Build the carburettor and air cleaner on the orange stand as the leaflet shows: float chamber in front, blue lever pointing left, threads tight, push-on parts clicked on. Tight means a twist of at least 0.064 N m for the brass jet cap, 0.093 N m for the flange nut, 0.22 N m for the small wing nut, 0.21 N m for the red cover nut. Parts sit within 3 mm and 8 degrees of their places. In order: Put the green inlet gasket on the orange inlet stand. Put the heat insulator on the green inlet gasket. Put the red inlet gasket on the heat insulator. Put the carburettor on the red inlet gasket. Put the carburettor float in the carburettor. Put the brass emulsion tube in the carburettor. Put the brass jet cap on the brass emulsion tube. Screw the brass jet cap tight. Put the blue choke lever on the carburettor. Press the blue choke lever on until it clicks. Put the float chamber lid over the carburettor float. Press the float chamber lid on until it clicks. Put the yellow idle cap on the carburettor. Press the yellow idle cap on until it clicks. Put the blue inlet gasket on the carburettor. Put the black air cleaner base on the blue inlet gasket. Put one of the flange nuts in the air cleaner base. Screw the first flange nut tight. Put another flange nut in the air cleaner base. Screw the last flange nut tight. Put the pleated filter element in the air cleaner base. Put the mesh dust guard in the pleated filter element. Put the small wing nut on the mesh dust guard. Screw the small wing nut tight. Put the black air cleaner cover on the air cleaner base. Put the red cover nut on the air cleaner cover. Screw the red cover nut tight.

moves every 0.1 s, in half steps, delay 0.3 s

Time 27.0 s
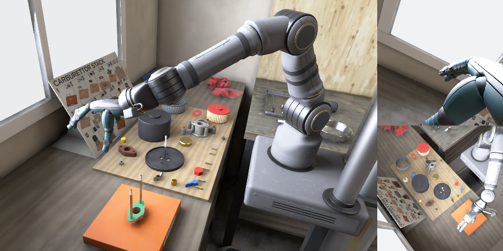C529 R454584381458588479415470543081t513490603i520589604m506589605e565525410

R506484429553390520500
R508544443575382511500e439538524
R502590495581388503500e421554540
R501620564577400494500e416564559
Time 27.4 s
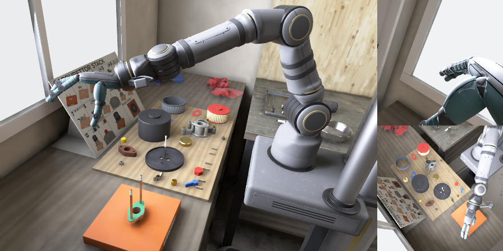C529 R450568376455580460412454507081t513490603i520589604m506589605e566523420

R502630626570414486500e421572574
R504618675555436481500e437572591
R504598709539458478500e456574607
R508574729526476479500e474570615
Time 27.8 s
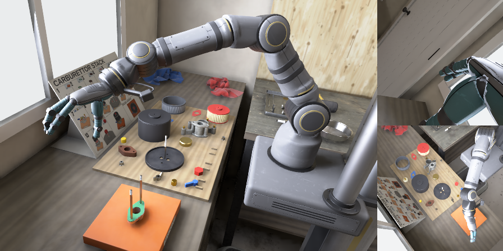C529 R451581375473593476429464440081t513490603i520589604m506589605e556530424

R516558734518488480500e491566615
R527546728514496482500e504560608
R534538712511500483500e515556597
R538530689509504486500e519546583
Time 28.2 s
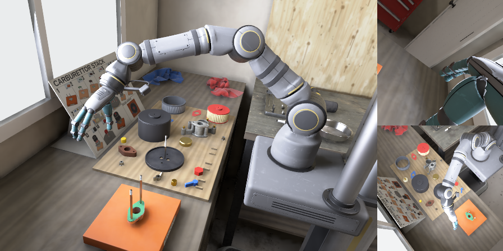C529 R452597406488599492444486419081t513490603i520589604m506589605e547541439

R539522659508506488500e520538567
R534516626505506491500e520528550
R527512590504504494500e516520535
R517508554e508514520
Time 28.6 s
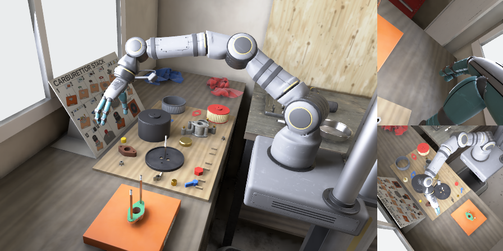C529 R457603439496600498443496418081t513490603i520589604m506589605e549550455

R509502524501502497500
hold
hold
hold
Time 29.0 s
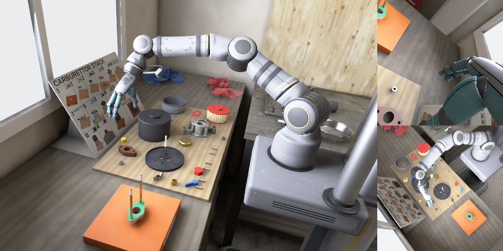C529 R461605453499600500441499419081t513490603i520589604m506589605e551554462

hold
R500500500
hold
hold
R500500500
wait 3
R502516499t500512502i500492501m500494500
R502534499t500517502i500486501m500489500
R502562499i500486500m500488500
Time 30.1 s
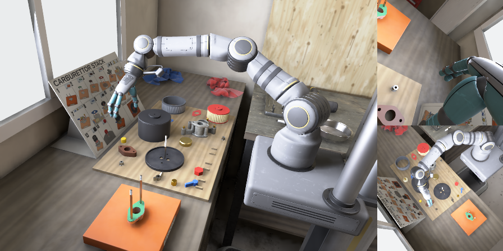C529 R462605453500600500441500419081t513490603i520589604m506589605e552554463

R501582502t500505500i500495500m500488500
R501604502t499503500i500496500m500495500
R501614502m500495500
R502614499t500503500i500497500m500499500
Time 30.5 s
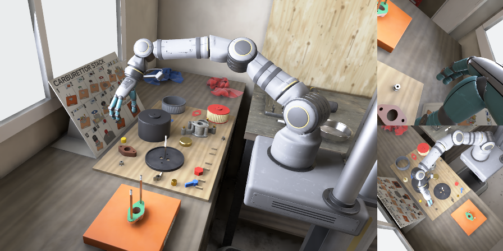C529 R462609453500600500441500419062t513504605i520576605m506580605e552555463

R502602499t500501500m500498500
R502580499t500502500i500498500
R500558500t500506500i500496500m500496500
R500534500t500500499i501500500m500499500
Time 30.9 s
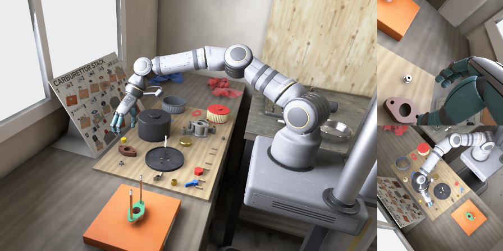C529 R462626453500600500441500419054t512507605i520572605m506573605e550561465

R500518500t500498500i500501500
Ri500502500
hold
hold
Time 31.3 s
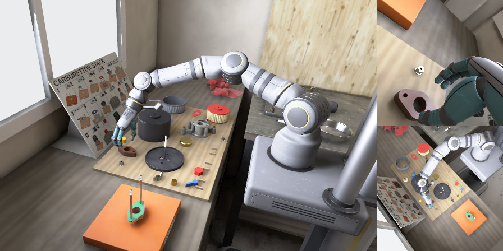C529 R462636453500600500441500419048t513510605i520570605m505571605e549567466

hold
R503514503
R504528505
R505536507
R504532505
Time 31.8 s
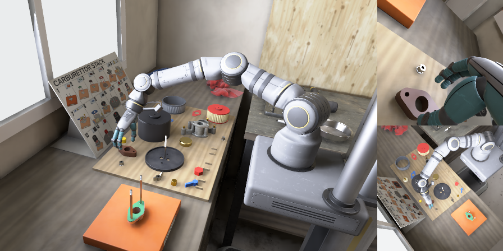C529 R462638453500600500441500419052t512507605i520571605m505571605e549567466

R501526502
R502524499
R500518500
R500514500
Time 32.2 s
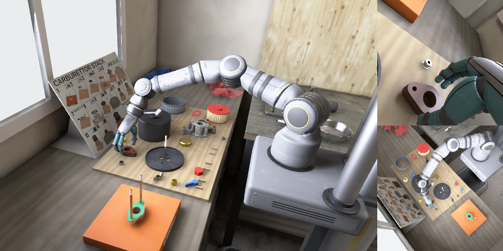C529 R462643454500600500441500419052t512507605i520571605m505571605e548569467

hold
hold
hold
Rt500502500i500497500m500497500
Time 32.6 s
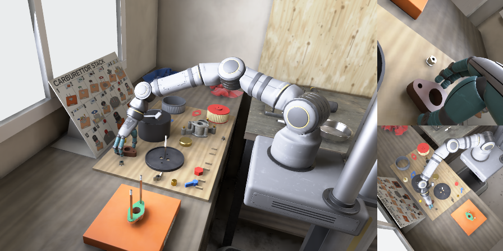C529 R462646454500600500441500419052t512507605i520571605m505571605e548571467

Rt500504500i500495500m500495500
Ri500495500m500495500
Rt500504500i500495500m500495500
Rt500504500i500495500m500495500
Rt500504500i500495500m500495500
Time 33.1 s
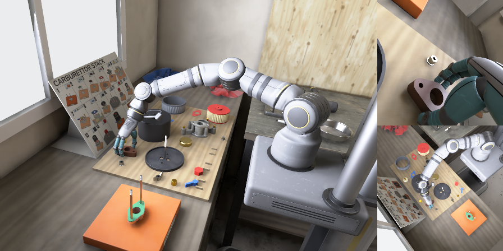C529 R462646454500600500441500419047t512509605i520568605m505568605e548572467

Rt500504500i500495500m500495500
Rt500503500i500499500m500499500
Rt501510499i500497500m500497499
Rt501516497i499494499m500494498
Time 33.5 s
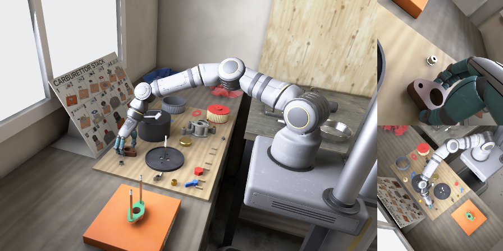C529 R462646454500600500441500419039t512512605i520563605m505563605e548572467

Rt501517497i499492499m500493498
Rt501518496i499490498m500490497
Ri499489498
hold
Ri499490498
hold
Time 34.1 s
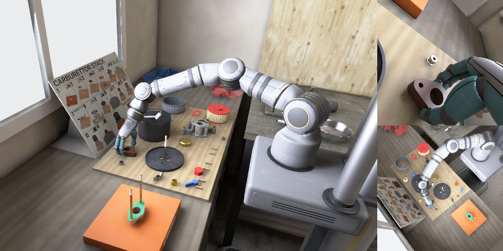C529 R462646454500600500441500419036t513514605i520562606m506562605e548572467

hold
R502482499500502500500
R502466495500504500500
R505452481500514500500
R509448462500524500500
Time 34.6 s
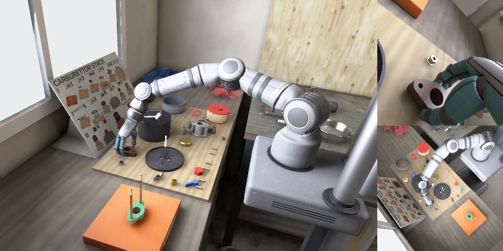C529 R462646454500600500441500419036t512513604i520562606m506562605e548572467

R515446440500534500500
R520444424500542500500
R526444413500548500500
R527446405500550500500
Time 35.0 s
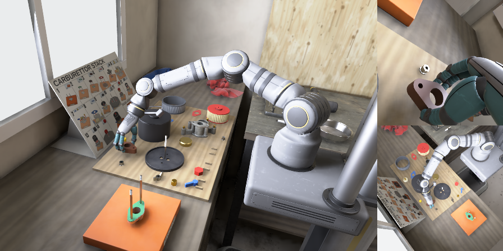C529 R463639450500600500435500424036t512513604i520562606m506562605e550565467

R529448403500550500500
R528448401499550498500
R528450401499552498500
R528448401500552500500
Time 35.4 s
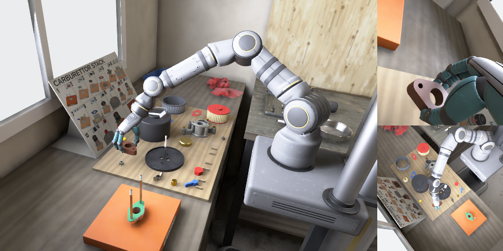C529 R466631437500600501418500443036t512513604i520562606m506562605e554549462

R527448399500552500500
R526446402498552501500
R525444400498552501500
R525444400499552503500t503518497e551466362
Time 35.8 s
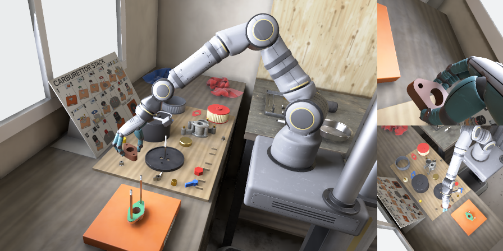C529 R471624421501600501406501467036t512513604i520562606m506562605e557533445

R525444398499552503500
R525444398501552502500
R525448398501552502500
R526452397501552502500
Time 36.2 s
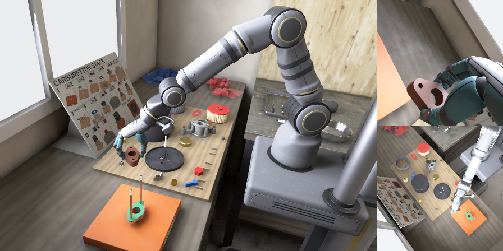C529 R475616406501600500400501494036t513513604i520562606m506562605e563525422

R527466399501552502500
R525480404499548503500
R520502424500540500500
R512520448500532500500t500518497
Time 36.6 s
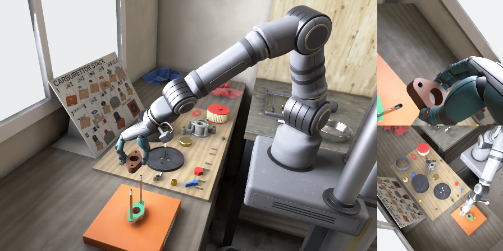C529 R479608390501600500402501521036t514513605i520562606m506561605e571523407

R507522474500520500500
hold
hold
hold
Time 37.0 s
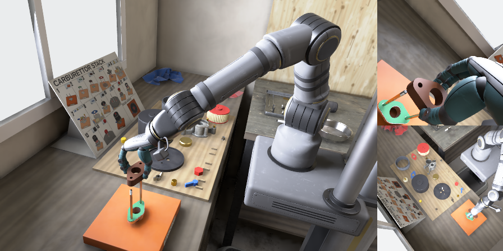C529 R482608378500600500409500542036t514513605i520562606m506561605e572526398

hold
R499502503498502501500
R498504507496502501500
R498504507
hold
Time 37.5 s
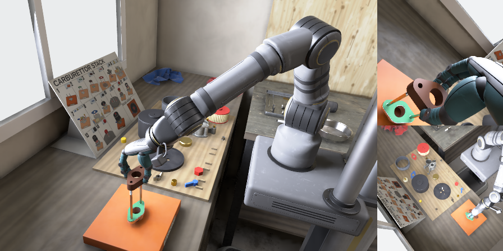C529 R482610378500600500410500544036t513513605i520561606m506561605e572527396

hold
hold
hold
hold
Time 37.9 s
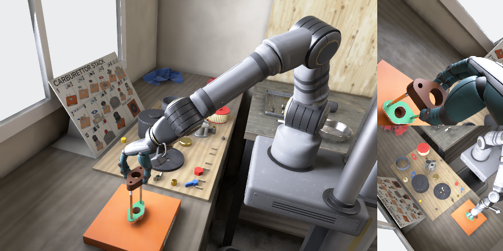C529 R482610378499600499411500545036t513513605i520561606m506561605e571527396

R500500504
hold
hold
R500498504
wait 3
R501502502498502501500
R501506502
R501510502
R499512503
R499512503
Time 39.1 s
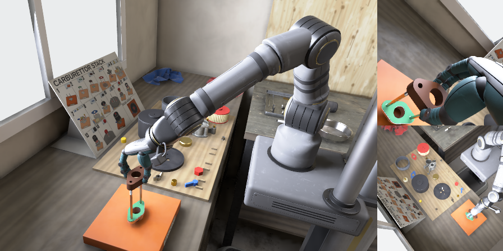C529 R482611379499600499411500545036t513513605i520561606m506561605e571527396

R499510503
hold
hold
hold
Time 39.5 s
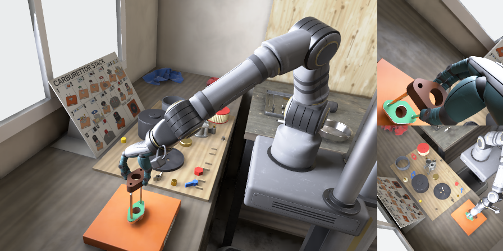C529 R482612378499600498411500546036t513513605i520561606m506561605e571528395

hold
R501512502
R501526502
R501540502
R499544503
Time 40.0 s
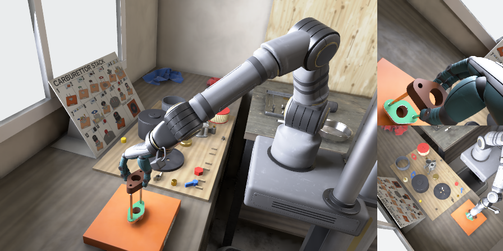C529 R482613378499600498411500546036t513513605i520561606m506561605e571528395

R500544504
R500544504
R501544504
R500546504
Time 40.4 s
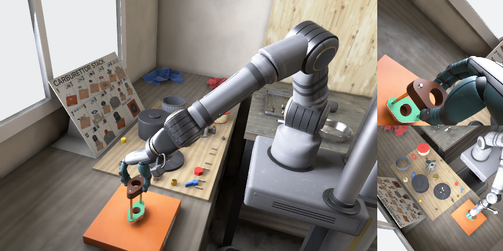C529 R482617378499600498411500546036t513513605i520561606m506561605e570530393

R499546503
R499544503
R501544502
R501542502
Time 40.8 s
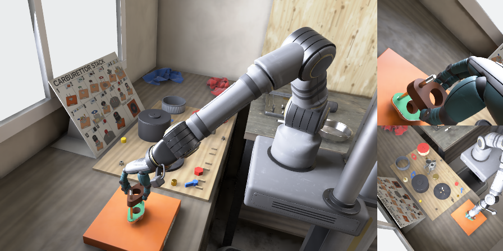C529 R482625378499600498411500546036t513513605i520561605m506561605e568533390

R501536502
R501528502
hold
hold
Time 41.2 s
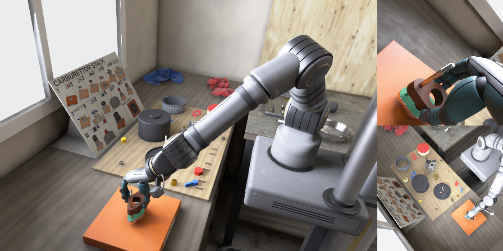C529 R482632378499600498411500546036t513513605i520561605m506561605e566536387

hold
hold
hold
Rt501509499i499495499m500496499
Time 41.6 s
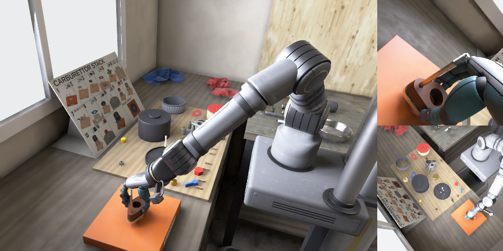C529 R482636378499600498411500546036t513513605i520561605m506561605e565538385

Rt501500500i500499500m500499500
Rt500499500i500501500m500501500
Rt500499500i500502500m500502500
Rt500499500i500503500m500503500
Rt500498500i500503500m500503500
Rt500494500i500508500m500508500
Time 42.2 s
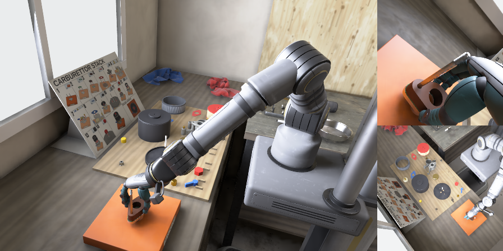C529 R482636378499600498411500546039t513511605i521562606m506562605e565538385

Rt500496500
R499500503
hold
R499496503t500501500m499501500
R501490502
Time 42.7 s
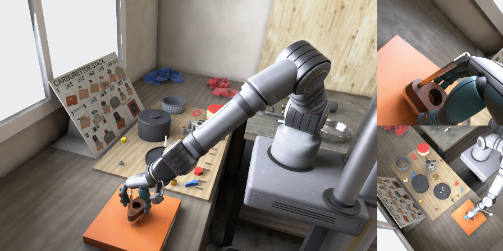C529 R482636378499600498411500546048t513507605i521568606m506568605e565538385

R501478502
R501462502
R499438503
R499408503
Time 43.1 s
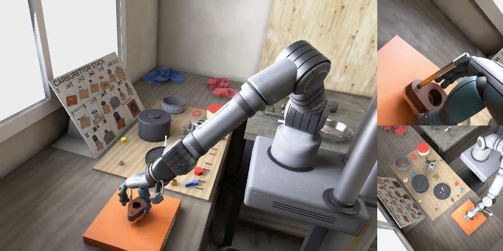C529 R482635379499600498411500546052t513507605i521571606m505572605e565538385

R499394503
R501396502
R501418502
R501442502
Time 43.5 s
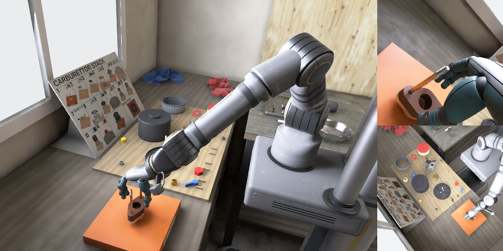C529 R482628378499600498411500546052t513507605i521571606m505572605e567534389

R499464503
hold
hold
hold
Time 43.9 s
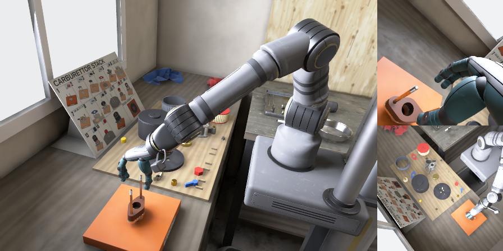C529 R482614378499600498411500546052t513507605i521572606m505572605e571528395

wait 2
Rt500498500i499503500m500496499
Rt500493500i497509500m499482491
Rt500487499i495514499m499470476
Rt500485498i495514498m500472464
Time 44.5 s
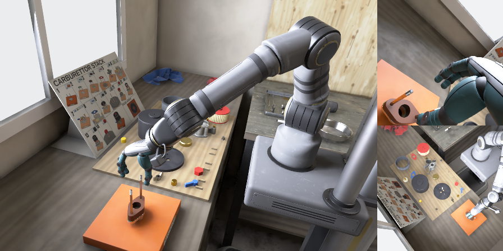C529 R482611379499600498411500546052t513507605i521572606m505572605e571528395

Rt500488498i495509498m500483471
Ri498504499m501494481
Rt500497500i498501500
Rm501499495
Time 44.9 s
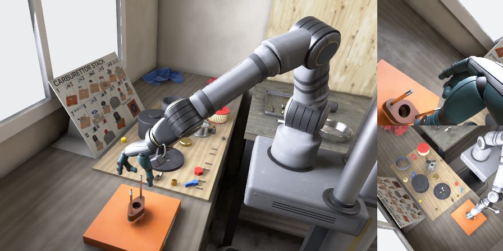C529 R482611378499600498411500546055t513496604i516585605m504543582e571528395

Rm500500498
R502498506t500508501i500497501
R506492521t500511498i500493501
R513486544500502500500t500514493i500488494
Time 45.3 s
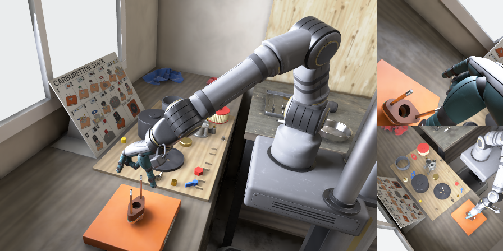C529 R482611378499600498411500546061t513489603i513589604m505537563e571528395

R521490576500506500500t500513488i500489491
R527498603501508497500t500507491i500492488
R535512624501510497500t500503494i500499494
R539518639501510497500t500501497i500497494
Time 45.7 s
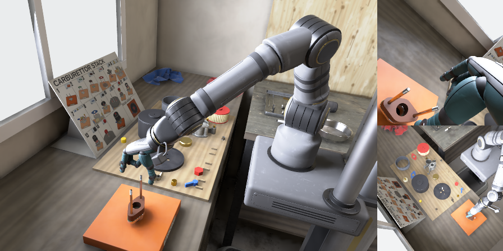C529 R482611381499600498411500546045t513501602i513580606m505537562e572527397

R542526647500510500500t500502499i500498500
R544528650500510500500t500500499i500499498
R544528650500510500500t500502500i500498500
R544528650500510500500t500506500i501494498m500500498
